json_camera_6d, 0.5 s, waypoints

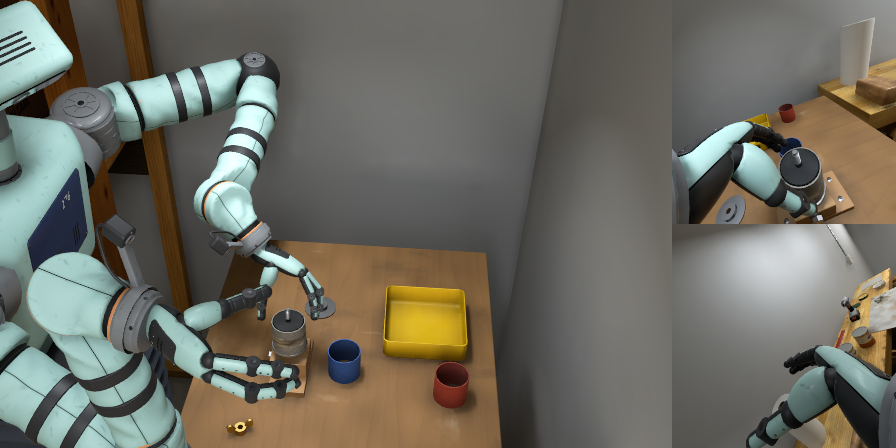R -57 100 699, 95 -13 28, 29 68 -68, 81, tips 13 -10 103, 18 89 104, 3 90 105. L -76 142 1213, 2 99 15, -100 3 -2, 72, tips 13 3 105, 20 -81 106, 5 -83 105. Base. Camera 965, -1 -79 -61
{"right": {"position": [-0.057, 0.100, 0.699], "rotation": [0.096, -0.725, -0.682, 0.293, 0.676, -0.677], "gripper": 0.081, "thumb": [0.013, -0.010, 0.103], "index": [0.018, 0.089, 0.104], "middle": [0.003, 0.090, 0.105]}, "left": {"position": [-0.076, 0.142, 1.213], "rotation": [0.022, 0.152, -0.988, -0.999, 0.027, -0.018], "gripper": 0.072, "thumb": [0.013, 0.003, 0.105], "index": [0.020, -0.081, 0.106], "middle": [0.005, -0.083, 0.105]}, "base": [0.000, 0.000, 0.000]}

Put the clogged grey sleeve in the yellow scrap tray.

{"right": {"position": [-0.056, 0.100, 0.699], "rotation": [0.097, -0.724, -0.682, 0.293, 0.676, -0.676], "gripper": 0.081, "thumb": [0.013, -0.010, 0.103], "index": [0.018, 0.089, 0.104], "middle": [0.003, 0.090, 0.105]}, "left": {"position": [-0.076, 0.165, 1.216], "rotation": [0.023, 0.153, -0.988, -0.999, 0.025, -0.019], "gripper": 0.065, "thumb": [0.013, 0.000, 0.105], "index": [0.020, -0.077, 0.105], "middle": [0.005, -0.079, 0.106]}, "base": [0.000, 0.000, 0.000]}
